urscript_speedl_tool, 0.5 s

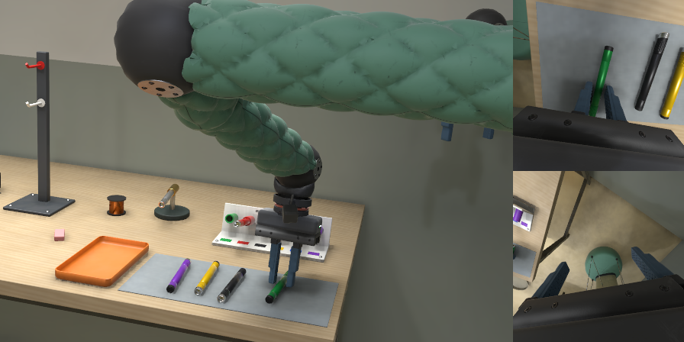R 457 238 1317, 0 100 0, 88 0 48, 110. L 83 489 1094, -6 98 -17, -95 0 33, 23. Camera 509, 2 26 97, 100 -7 0

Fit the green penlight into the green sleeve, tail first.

speedl(in_tool([-0.001, 0.000, 0.000, 0.00, 0.00, 0.00]), a=5) # right
rq_move(0) # right
speedl(in_tool([0.001, -0.001, 0.007, -0.01, 0.00, 0.00]), a=5) # left
rq_move(255) # left
